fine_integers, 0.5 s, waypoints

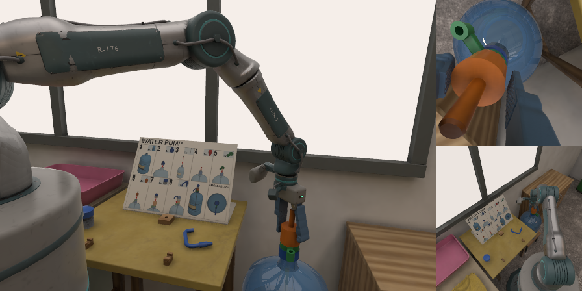R 584 -397 61, 1 -1 -100, 58 81 0, 70. Base. Camera -159 -501 465, 90 39 -21, 41 -91 3
58422,-39722,6136,9583,29818,-78,6984,0,0,0

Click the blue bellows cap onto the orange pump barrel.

58212,-38895,14791,9600,29872,-5,6984,-1,-1,-1
